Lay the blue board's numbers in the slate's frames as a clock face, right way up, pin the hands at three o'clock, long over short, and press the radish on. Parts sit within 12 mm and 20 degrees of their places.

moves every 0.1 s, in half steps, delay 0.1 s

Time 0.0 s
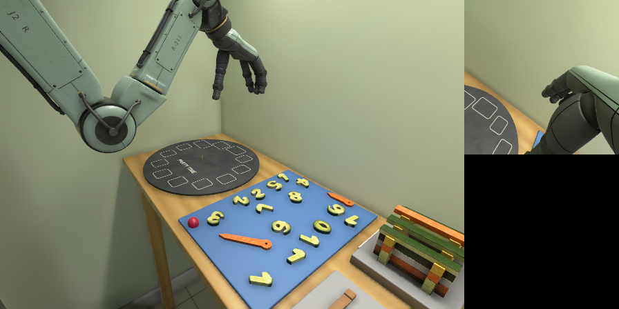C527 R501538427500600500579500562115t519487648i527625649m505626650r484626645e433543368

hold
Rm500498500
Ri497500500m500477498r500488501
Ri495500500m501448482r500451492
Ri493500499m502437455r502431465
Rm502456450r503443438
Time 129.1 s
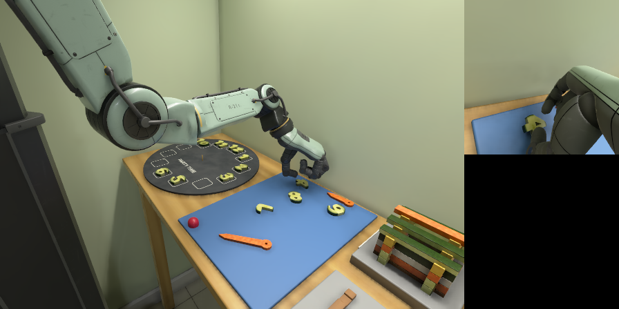C527 R550596400503600499598497478015t522531628i523578630m508553582r487550572e456530343

Rt500501501i500500501m500500508r500499507
Rt500504501i500497501
Rt500504501i501496501
Rt500505500i501495500m500500501
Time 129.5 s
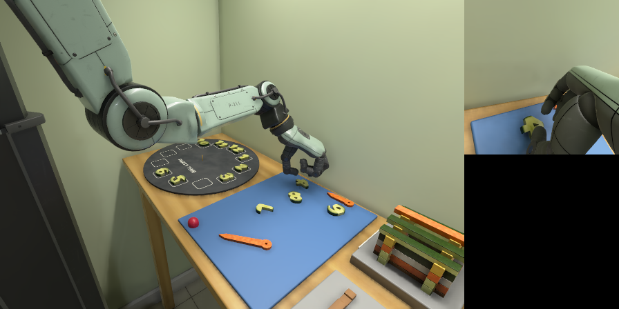C527 R550595400502600499598498478012t522534629i523576631m508552588r487549578e456530343

Ri501495500
Rt500503500i500495500
Rt500502500i500495500
Rt500502500i501495500
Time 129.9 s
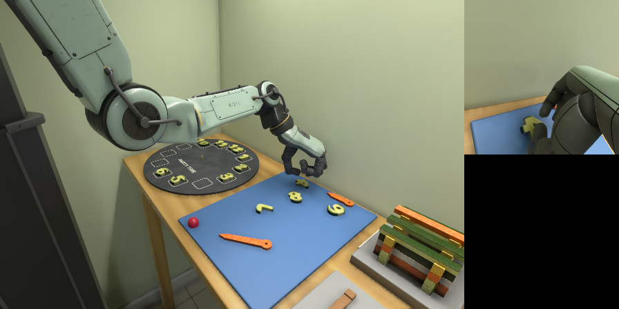C527 R550595400502600499598497478003t523539629i525570631m508552590r487549579e456530343

Rt500504500i501495500
Rt500505500i501496500
Rt500503500i499500500
Rt500498500i499508500
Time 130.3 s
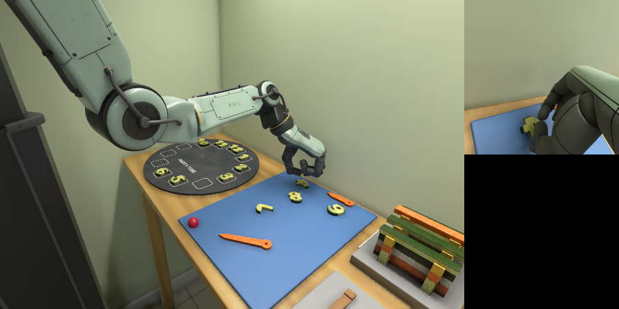C527 R550595400502600499598497478000t523543629i525564631m508552589r487549579e456530343

Rt499493500i498512500
Rt500490501i499513500
Rt500489501i498511500
Rt500489500i498511499
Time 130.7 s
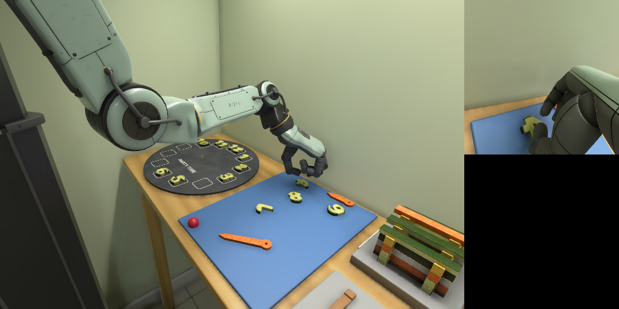C527 R550595400502600499598497478007t522537629i524575631m508552589r487549579e456530343

Rt500490499i499510499
hold
hold
hold
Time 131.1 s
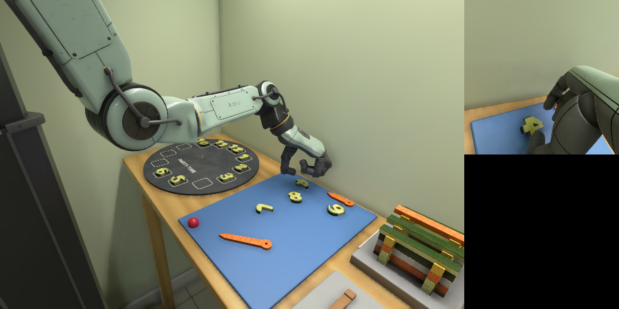C527 R550595400502600499598497478026t522525629i522588630m508552589r487549579e456530343

hold
hold
R499514498500488500500
R497530497500476500500
R497534497500482500500
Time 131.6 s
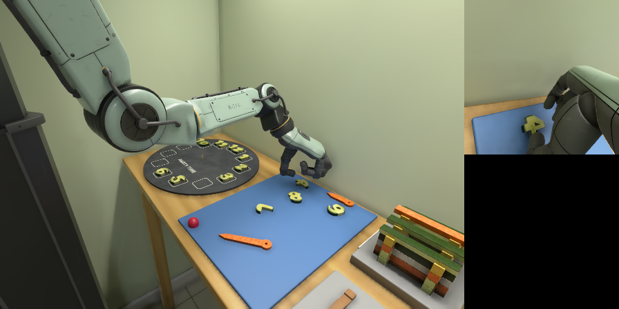C527 R550597399502600499599498484027t522524629i522589630m508552589r487549579e456530342

R497528499
R500522500
R500516500
R500508500
